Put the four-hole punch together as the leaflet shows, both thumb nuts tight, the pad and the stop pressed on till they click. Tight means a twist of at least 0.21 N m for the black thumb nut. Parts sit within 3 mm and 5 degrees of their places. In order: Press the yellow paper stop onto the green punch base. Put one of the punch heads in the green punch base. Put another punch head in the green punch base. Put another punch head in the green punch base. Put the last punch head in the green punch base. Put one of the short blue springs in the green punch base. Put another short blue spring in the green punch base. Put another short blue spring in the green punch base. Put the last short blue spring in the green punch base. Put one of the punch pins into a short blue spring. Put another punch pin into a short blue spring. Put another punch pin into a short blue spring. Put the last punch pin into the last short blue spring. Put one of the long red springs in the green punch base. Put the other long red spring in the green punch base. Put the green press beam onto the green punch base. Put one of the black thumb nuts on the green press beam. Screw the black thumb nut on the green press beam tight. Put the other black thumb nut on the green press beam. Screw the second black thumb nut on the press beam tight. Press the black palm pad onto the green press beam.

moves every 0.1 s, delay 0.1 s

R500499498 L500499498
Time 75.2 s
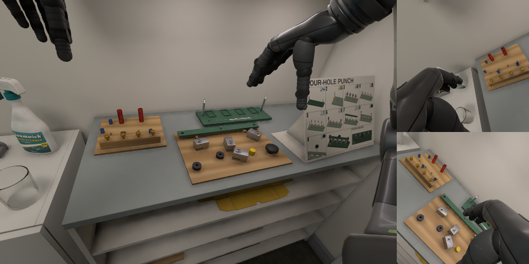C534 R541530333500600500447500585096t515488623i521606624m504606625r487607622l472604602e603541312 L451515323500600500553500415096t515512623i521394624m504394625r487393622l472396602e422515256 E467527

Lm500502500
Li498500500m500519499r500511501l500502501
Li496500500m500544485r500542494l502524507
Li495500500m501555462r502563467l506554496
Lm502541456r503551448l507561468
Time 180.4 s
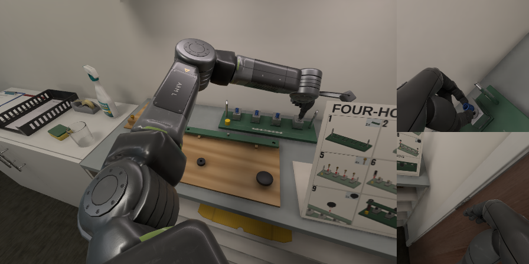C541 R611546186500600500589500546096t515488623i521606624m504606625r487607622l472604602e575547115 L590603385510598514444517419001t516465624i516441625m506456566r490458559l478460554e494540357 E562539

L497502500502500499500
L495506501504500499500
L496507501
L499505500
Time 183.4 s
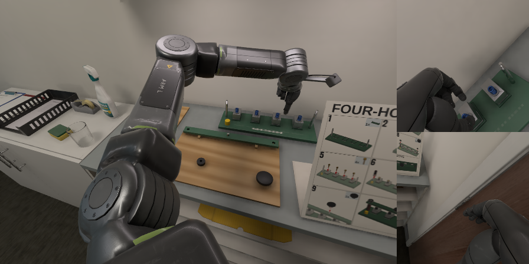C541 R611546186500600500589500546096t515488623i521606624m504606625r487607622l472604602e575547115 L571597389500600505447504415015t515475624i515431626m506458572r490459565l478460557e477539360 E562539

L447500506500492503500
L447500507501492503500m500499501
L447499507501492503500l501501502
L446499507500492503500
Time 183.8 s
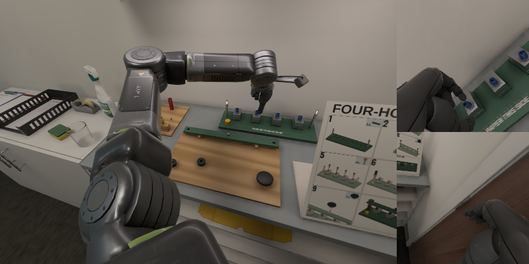C541 R611546186500600500589500546096t515488623i521606624m504606625r487607622l472604602e575547115 L548597392496600506458504410016t515475624i515431626m507457574r490459566l478460558e457545359 E562539

L447499507500492503500l501501501
L448499507500492504500
L448500507500492504500
L447500507500492503500
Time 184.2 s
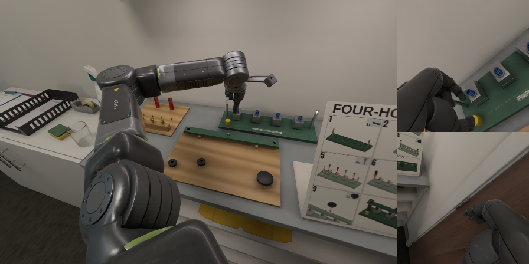C541 R611546186500600500589500546096t515488623i521606624m504606625r487607622l472604602e575547115 L527597395492600505467502406016t515475624i515431626m507457574r490459566l479461560e445552356 E562539

L447499507500492503500
L447499507500492503500
L448500507500492503500
L448500507500492504500e476524479
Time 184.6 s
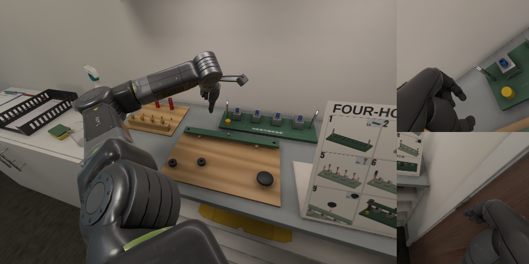C541 R611546186500600500589500546096t515488623i521606624m504606625r487607622l472604602e575547115 L501597398488599504480502402016t515475624i515431626m507457574r490459566l479461559e427565346 E562539

L448499507500492504500
L448500507500492503500
L448500507500492503500
L449499507500492503500
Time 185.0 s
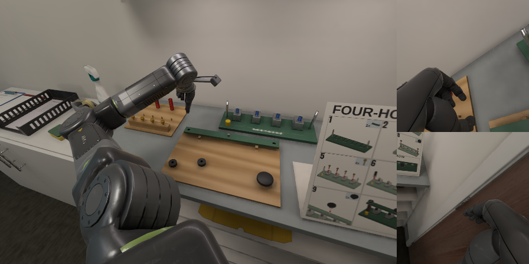C541 R612546186500600500589500546096t515488623i521606624m504606625r487607622l472604602e575547115 L478597401483599502492501400016t515475624i515431626m507457574r490459566l479461559e418574336 E562539

L449499507500492503500e486511481
L448499508500492503500e488511482
L448499508499492503500e489509483
L449499507499493504500e490504485
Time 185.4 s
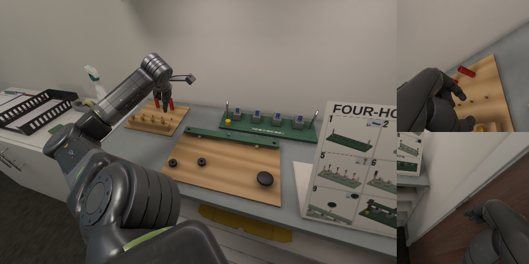C541 R611546186500600500589500546096t515488623i521606624m504606625r487607622l472604602e575547115 L455597405480598500504500400016t515475624i515431626m507457574r490459566l479461559e412578328 E562539

L449500507499493504500e491503486
L449500507500493503500e492503487
L451501507500494502500e493503488
L456503506500496502500e494502490
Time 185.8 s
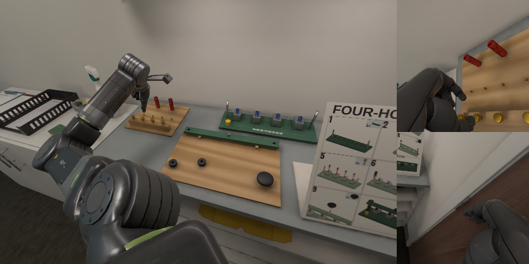C541 R612546186500600500589500546096t515488623i521606624m504606625r487607622l472604602e575547115 L431597408476597496515500401016t515475624i515431626m507457574r490459566l479461559e409579323 E562539

L471509504500498501500
L485514502
L496509501
hold
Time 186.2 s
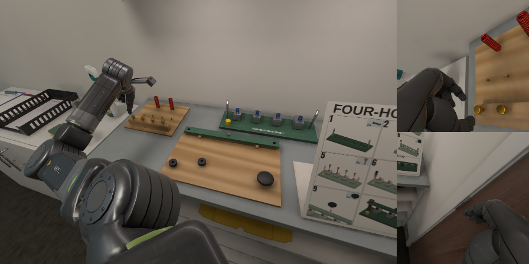C541 R612546186500600500589500546096t515488623i521606624m504606625r487607622l472604602e576547116 L420601409475597495517499401016t515475624i515431626m507457574r490459566l479461559e408580320 E562539

hold
hold
hold
L502499500
L503499499
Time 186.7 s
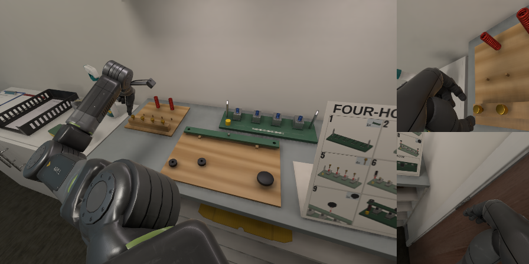C541 R612546186500600500589500546096t515488623i521606624m504606625r487607622l472604602e575547116 L420602409475597495517499402016t515475624i515431626m507457574r490459566l479461559e408580320 E562539

hold
L502499500
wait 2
L501506500
L501512500501499501500
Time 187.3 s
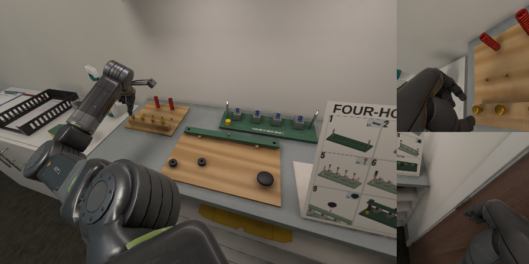C541 R612546186500600500589500546096t515488623i521606624m504606625r487607622l472604602e575547116 L421602409475597495517499401016t515475624i515431626m507457574r490459566l479461559e408580320 E562539

L501514499
L501511499t500498501i500504500
L501507500t500493501i500509500
L501504500t500494500i500507500
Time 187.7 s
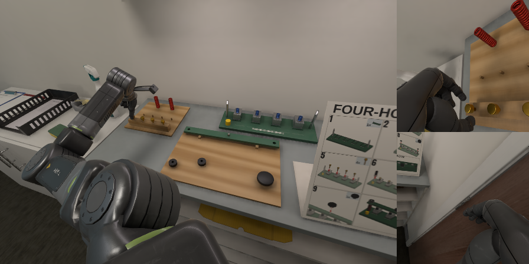C541 R612546186500600500589500546096t515488623i521606624m504606625r487607622l472604602e575547116 L420608409474597496518500402015t515474625i515433626m507456574r490459566l479461559e407582318 E562539

Lt500493498i500507498m500500499r500500499l500500499
Lt500497500i501503500m500500501r500501500l500500501
Lt500497500i501503500m500500501l500500501
Lt500498499i500503499m499500500l501500500
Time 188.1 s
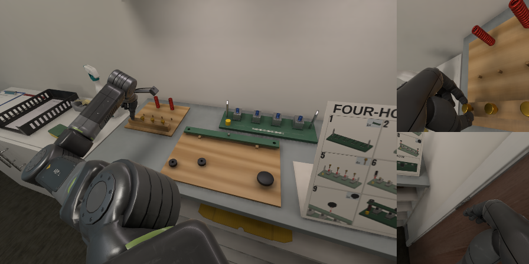C541 R612546186500600500589500546096t515488623i521606624m504606625r487607622l472604602e575547115 L420609409474597496518500402005t515468624i516439625m507456574r490460565l479461559e407582318 E562539

Lt501494498i501507498m500500497r500499498l500500498
Lt501492497i501509497r500500497
L501498500i501508497m500500497r500500497l501500497
L501490500t501490497i501509497m500500497r500500497
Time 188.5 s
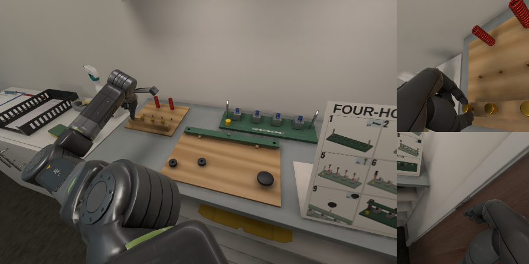C541 R612546186500600500589500546096t515488623i521606624m504606625r487607622l472604602e575547115 L420609409474597496518500402004t515468624i516441625m507456572r490460564l479461558e407582318 E562539

L502481500m500500497r500500497l501499497e502497505
L503474500i501508498m500500497r500500497e502494507
L507469500500501500500t501491498m500500497r500500497l500500498e503492510
L524472499500503500500m500500497r500500497l500500498
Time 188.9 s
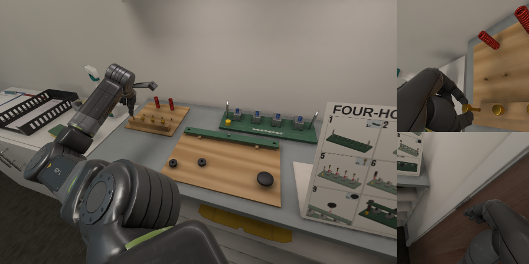C541 R612546186500600500589500546096t515488623i521606624m504606625r487607622l472604602e575547115 L421602409474597496518500402004t515467624i516441625m506456569r491460561l479460555e408581320 E562539

L542479499500506500500
L552485499500508500500m500500497r499499498l500499498
L554490498499510500500e511494518
L555492498499512500500e512495518
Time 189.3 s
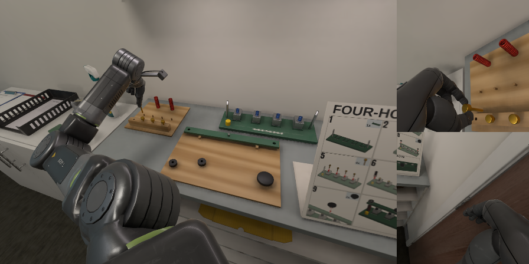C541 R612546186500600500589500546096t515488623i521606624m504606625r487607622l472604602e575547115 L436593409474597498510501401004t515467624i516441625m507456566r491460558l479460553e410577326 E562539

L554492498500512500500m500499498r500499499l500499499e513492519
L554492498500511500500
L554492498500511500500
L555492498500512500500r500498499
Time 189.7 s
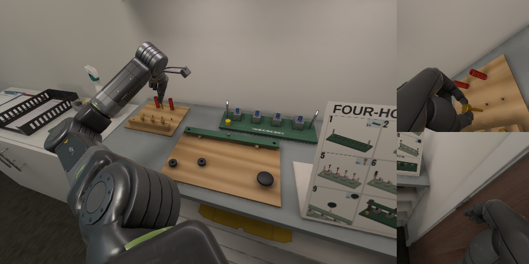C541 R612546186500600500589500546096t515488623i521606624m504606625r487607622l472604602e575547115 L459590408474596502493500400004t515467624i516441625m507455563r490459557l478459552e416573334 E562539

L555493498500512499500
L555492498500511499500
L555492499500512500500
L554492499500512500500
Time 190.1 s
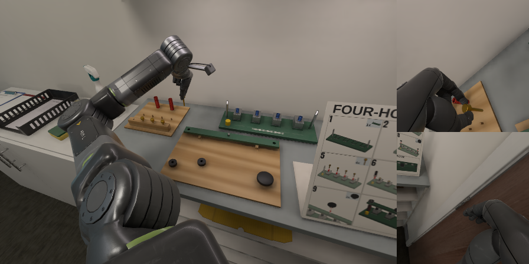C541 R611546186500600500589500546096t515488623i521606624m504606625r487607622l472604602e575547115 L485586407475597507473500404004t515467624i516441625m507455563r490457556l478458551e427563346 E562539

L554492498500511499500
L554492498500511499500
L555492498500512500500
L554493498500512500500
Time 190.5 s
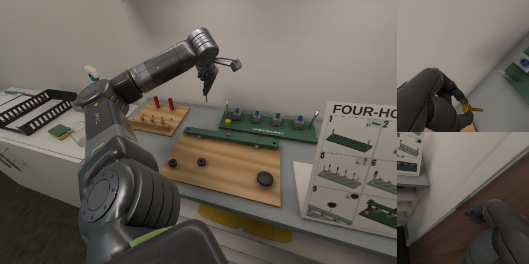C541 R611546186500600500589500546096t515488623i521606624m504606625r487607622l472604602e575547115 L509583407477597511457500410004t515467624i516441625m507455563r490457556l478458551e440554354 E562539

L553496498500511500500
Re500500501 L548506498500509499500e530484510
L540516498500506499500e525487506
L524520499
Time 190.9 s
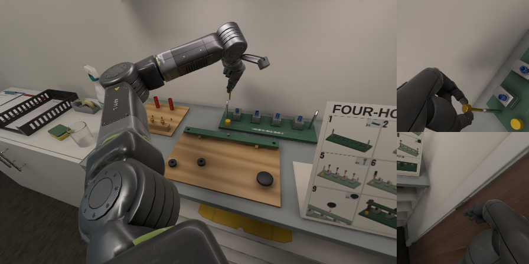C541 R611546186500600500589500546096t515488623i521606624m504606625r487607622l472604602e575547115 L531584406478597514444499417004t515467624i516441625m507455563r490457556l478458551e453548358 E562539

L509520500
L501511500
L499504500
hold
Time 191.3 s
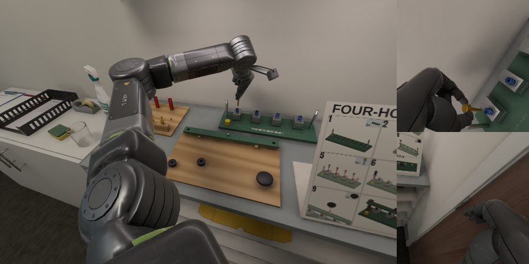C541 R611546186500600500589500546096t515488623i521606624m504606625r487607622l472604602e575547115 L535591405479597514443500418004t515467624i516441625m507455563r490457556l478458551e455548359 E562539

hold
hold
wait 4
L499500499501500499500
L498502499502500498500
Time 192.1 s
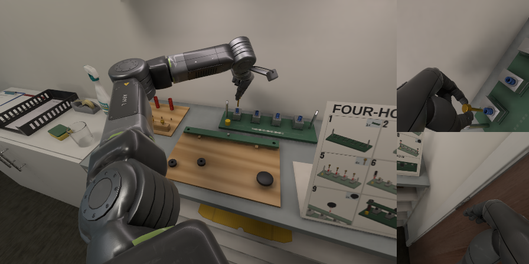C541 R611546186500600500589500546096t515488623i521606624m504606625r487607622l472604602e575547115 L535591406479597515443500418004t515467624i516441625m507455563r490457556l478458551e454548359 E562539

L498503499
L499503499
L500503500
L500503500
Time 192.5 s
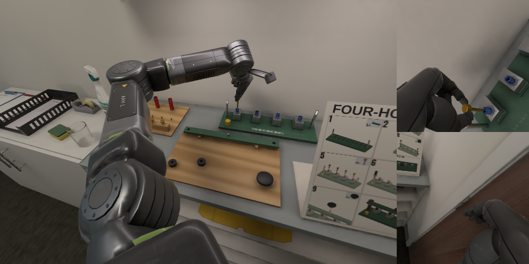C541 R611546186500600500589500546096t515488623i521606624m504606625r487607622l472604602e575547115 L534593405481597516443502418004t515467624i516441625m507455563r490457556l478458551e453549358 E562539

hold
L500501499
L500501499
L500502500
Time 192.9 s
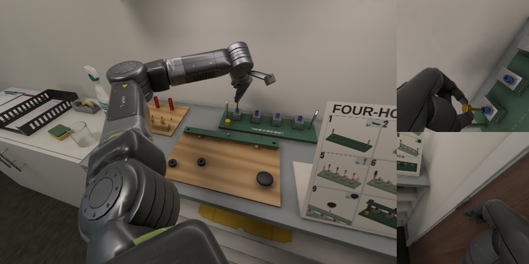C541 R611546186500600500589500546096t515488623i521606624m504606625r487607622l472604602e575547115 L534594405481597516443502418004t515467624i516441625m507455563r490457556l478458551e453549358 E562539

L501502500
L501503500
L500504500
L500504500
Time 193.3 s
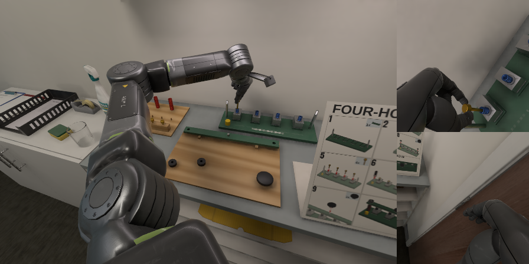C541 R611546186500600500589500546096t515488623i521606624m504606625r487607622l472604602e575547115 L534595405481597516443502418004t515467624i516441625m507455563r490457556l478458551e453550358 E562539

L500505499
L501505499
L500505500
L500504500
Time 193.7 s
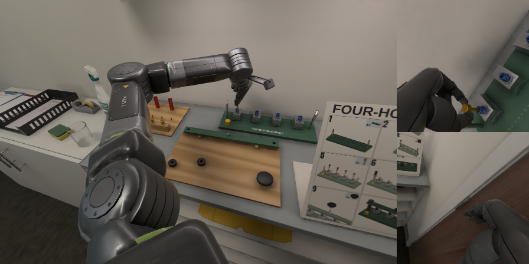C541 R611546186500600500589500546096t515488623i521606624m504606625r487607622l472604602e575547115 L534598405481597516443502418004t515467624i516441625m507455563r490457556l478458551e453550358 E562539

L500505499
L501505499
L500505500
L500504500
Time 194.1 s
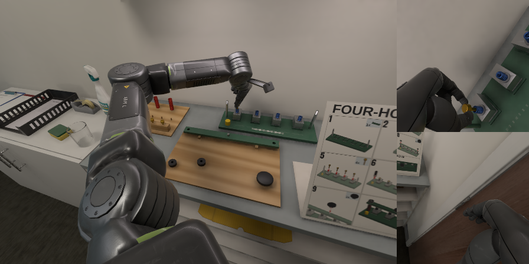C541 R611546186500600500589500546096t515488623i521606624m504606625r487607622l472604602e575547115 L535600405481597516443502418004t515467624i516441625m507455563r490457556l478458551e453551358 E562539

L500504500
L500504499
L500504499
L500504500
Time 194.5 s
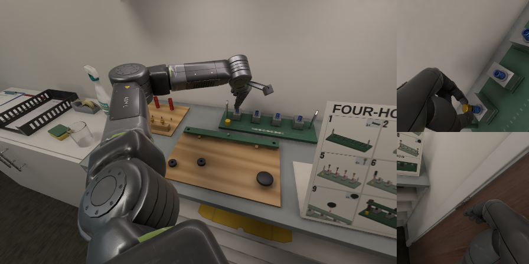C541 R611546186500600500589500546096t515488623i521606624m504606625r487607622l472604602e575547115 L534602405481597516443502418004t516467624i516441625m507455563r490457556l478458551e453551358 E562539

L500503500
hold
hold
hold
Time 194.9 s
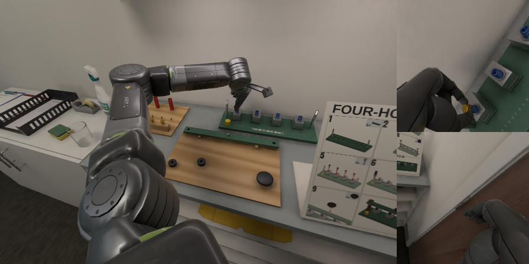C541 R611546186500600500589500546096t515488623i521606624m504606625r487607622l472604602e575547115 L534604405481597516443502418004t516467624i516441625m507455563r490457556l478458551e453551358 E562539

Lt501496499i501505499
Lt500499500i500501500
Lt500501500i500499500
Lt500502500i500498500
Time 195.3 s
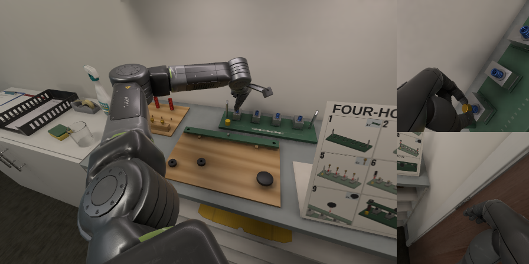C541 R611546186500600500589500546096t515488623i521606624m504606625r487607622l472604602e575547115 L534604405481597516443502418006t516468624i516440626m507455563r490457556l478458551e453551359 E562539

L500498500t500502500
L500497500t500499500i500501500
L500492500t500504500i499495500m500500502r500501501l500501501
L499484499t500506500i499492500r500501502l500502504
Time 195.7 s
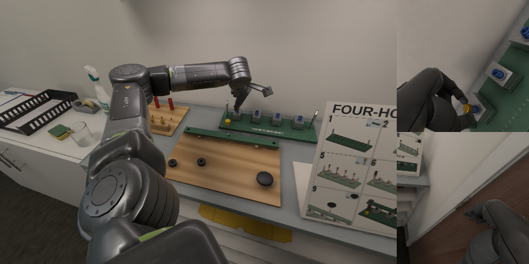C541 R611546186500600500589500546096t515488623i521606624m504606625r487607622l472604602e575547115 L534602405481597516443502418008t516469624i516438626m507455563r490457556l478459551e453551358 E562539

L491474499m500501507r500502506l500501503
L481468499500498500500m500503506r500501504l501501505
L465476500500494500500m500501507r500503504
L452488500500490500500m499500505r500502503l501501504
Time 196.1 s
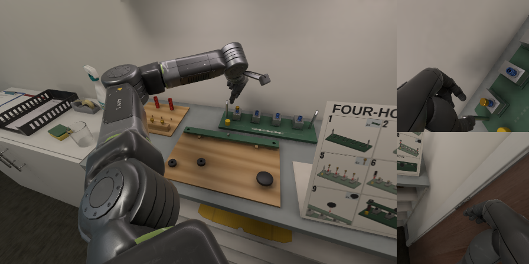C541 R611546186500600500589500546096t515488623i521606624m504606625r487607622l472604602e575547116 L526591405480597515447503415016t515475624i515430626m507457570r490460561l479460557e446552356 E562539

L446497500500488500500r500501503l500500502
L445502500499487501500l500500502
L445504500499486501500m500500501e470519481
L446503500499486501500r500499501e472521481
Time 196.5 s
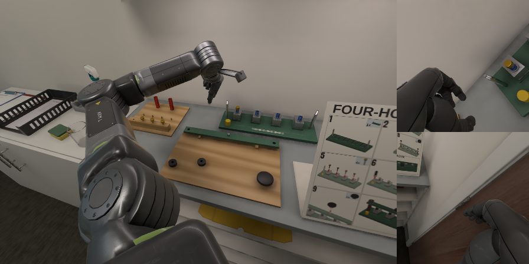C541 R611546186500600500589500546096t515488623i521606624m504606625r487607622l472604602e575547115 L502592405478597511464502407017t515475624i515430626m506457573r490461564l479461559e431560349 E562539

L446503499499487501500r500499501
L446504500500487501500r500499501
L446504500500487501500r500500501
L447503500499487501500e480516478
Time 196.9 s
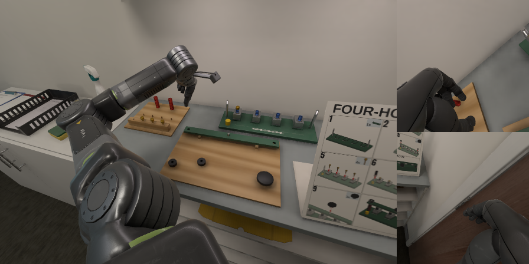C541 R611546186500600500589500546096t515488623i521606624m504606625r487607622l472604602e575547116 L480593405476597506481502402017t515475624i515430626m506457574r490460565l479461560e422566342 E562539

L446503500499487501500e482516478
L446504500499487501500e483512478
L446504500499486501500e485510479
L446503500500486501500e486509479
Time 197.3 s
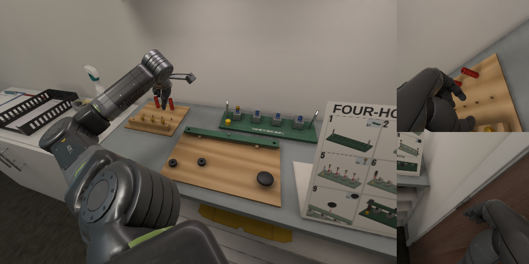C541 R611546186500600500589500546096t515488623i521606624m504606625r487607622l472604602e575547116 L456595405475597500501500400017t515475624i515430626m506457574r491460566l479461560e414572332 E562539

L449505500500489501500e488509480
L454507500499491501500
L469512500500494501500
L484515500
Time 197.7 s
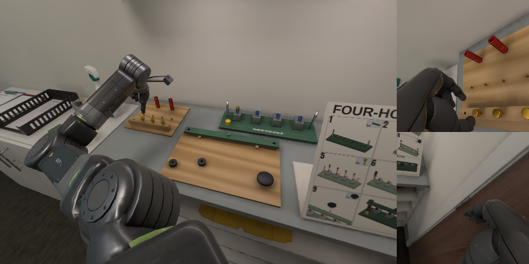C541 R612546186500600500589500546096t515488623i521606624m504606625r487607622l472604602e576547116 L435598405475597495517499401017t515475624i515430626m506457574r491460566l479461560e409576324 E562539

L495510500
L500503500500500500500
hold
hold
hold
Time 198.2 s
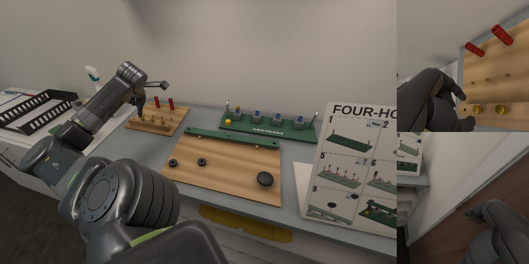C541 R612546186500600500589500546096t515488623i521606624m504606625r487607622l472604602e576547116 L432602405475597495518500402017t515475624i515430626m506457574r491460566l479461560e407577321 E562539

hold
L502499500
L503499500
hold
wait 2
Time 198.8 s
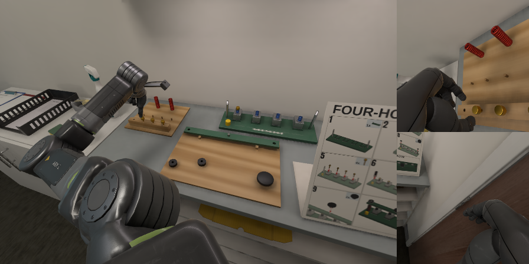C541 R612546186500600500589500546096t515488623i521606624m504606625r487607622l472604602e576547116 L433602405475597496517500402017t515475624i515430626m506457574r491460566l479461560e407577321 E562539

L500506500
L500512500
L500514499
L500512499t500498500i500505499
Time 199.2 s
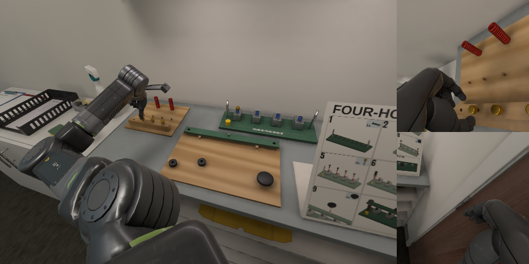C541 R612546186500600500589500546096t515488623i521606624m504606625r487607622l472604602e576547116 L432606405475597495518500402017t515475624i515430626m506457574r491460566l479461560e407578320 E562539

L500508500t499492500i500507499
L501504500t499489500i500506500e501505499
Lt500496500i500504500
Lt500496500i500505500
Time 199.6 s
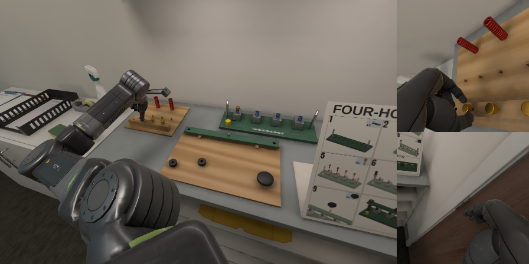C541 R612546186500600500589500546096t515488623i521606624m504606625r487607622l472604602e576547116 L432609405475597495518500402005t515467624i515437626m506457574r491460566l479461560e407579319 E562539

L501499500t500501500
Lt501495499i501504499
Lt501491497i501508497m500500497r500500497l500500497
Lt501489497i501508497l501500497
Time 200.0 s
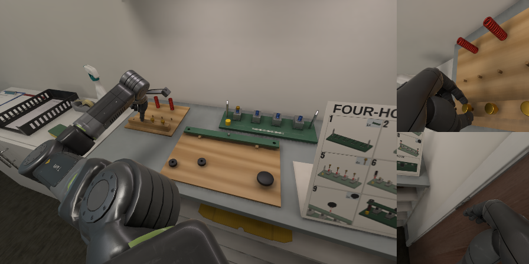C541 R612546186500600500589500546096t515488623i521606624m504606625r487607622l472604602e576547116 L432609405475597496518500402003t515467624i516440625m506457573r491460565l479461559e407579319 E562539

L501498500i501509497m500500497
L501490500m500500497r500500497l501499498
L502480500m500500497l500500498
L503471500m500500497r500500497l500500498
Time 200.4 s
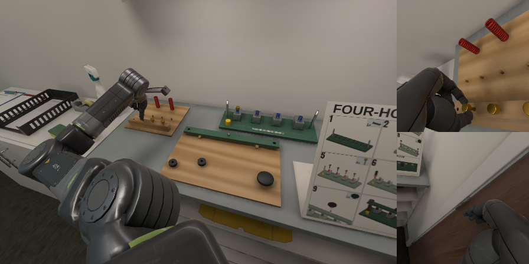C541 R612546186500600500589500546096t515488623i521606624m504606625r487607622l472604602e576547116 L432606405475597496518500402003t515466624i516440625m506456570r491460562l479460556e407579319 E562539

L507466500m500500497r499500497l500500498
L523467499500502500500e508490517
L540474498499505500500m500500497r500499498l500499498e512493521
L551483498500508500500e514490523
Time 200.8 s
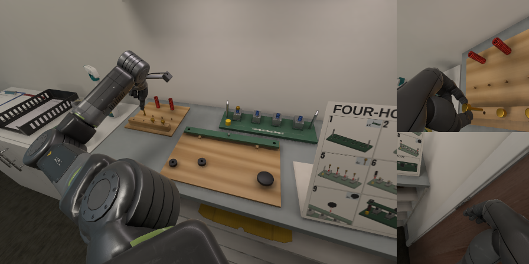C541 R612546186500600500589500546096t515488623i521606624m504606625r487607622l472604602e576547116 L439593405475597496515500401003t515466624i516440625m506456567r490460559l479460554e409575324 E562539

L555492497500510501500m500500497r500499498l500499498e514492521
L556496497500511501500
L558497497500511500500
L556497497499511499500m500499499r500498499l500499499
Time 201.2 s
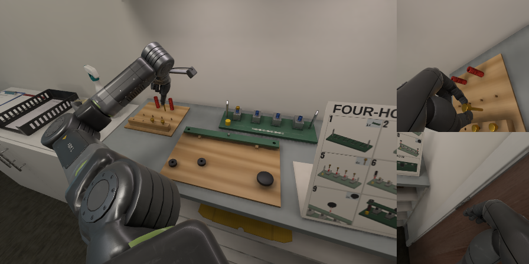C541 R612546186500600500589500546096t515488623i521606624m504606625r487607622l472604602e575547116 L465590403474596501498500400003t515466624i516440625m506456563r490459557l478459551e417569336 E562539

L557497497499512499500
L556497497500511500500
L557497497500511500500
L557497497500512499500
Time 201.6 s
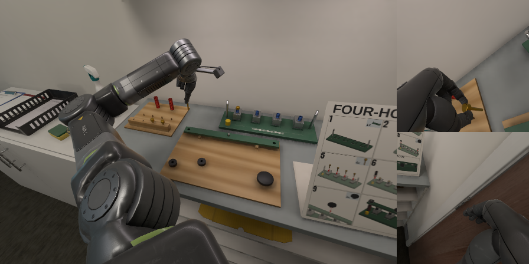C541 R611546186500600500589500546096t515488623i521606624m504606625r487607622l472604602e575547115 L487589402474597504483500401003t515466624i516440625m506455563r490458556l478458551e424563344 E562539

L556497497500512499500
L557497497500511500500
L556497497500511500500
L555497497500511499500
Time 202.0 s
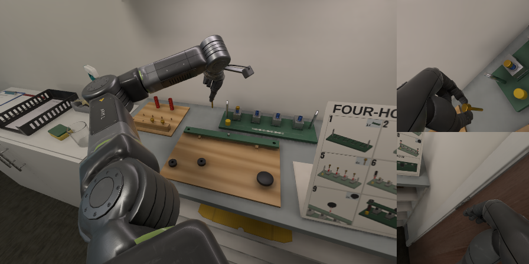C541 R611546186500600500589500546096t515488623i521606624m504606625r487607622l472604602e575547115 L511588401475597508466499406003t515466624i516440625m506455563r490458556l478458551e438556353 E562539

L555496497500511499500e537483513
Re498498499 L556496497500512499500e539481511
L555497497501511499500e540484508
L552499497501509499500e540487506
